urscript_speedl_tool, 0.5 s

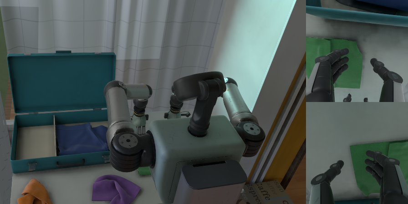R 267 1243 1424, 1 100 -1, 26 -2 -96, 53, tips 0 -43 145, 23 31 147, 0 27 147, -23 29 147. L 68 1234 1356, 2 100 -1, -27 1 96, 55, tips 0 44 146, 23 -29 147, 0 -29 147, -23 -30 147. Base. Camera 1320, 8 59 80, 99 -13 0

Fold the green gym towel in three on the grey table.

speedl(in_tool([-0.001, -0.011, 0.039, -0.10, 0.01, 0.00]), a=5) # right
rq_move(195) # right
set_thumb([0.000, 0.027, -0.002]) # right
set_index([0.000, -0.008, -0.001]) # right
set_middle([0.000, -0.009, -0.001]) # right
set_ring([0.000, -0.007, -0.001]) # right
speedl(in_tool([0.002, -0.001, 0.039, 0.10, 0.01, 0.00]), a=5) # left
rq_move(192) # left
set_thumb([0.000, -0.026, -0.003]) # left
set_index([0.000, 0.010, -0.001]) # left
set_middle([0.000, 0.005, -0.001]) # left
set_ring([0.000, 0.006, -0.001]) # left
set_base([0.000, 0.000, 0.000])
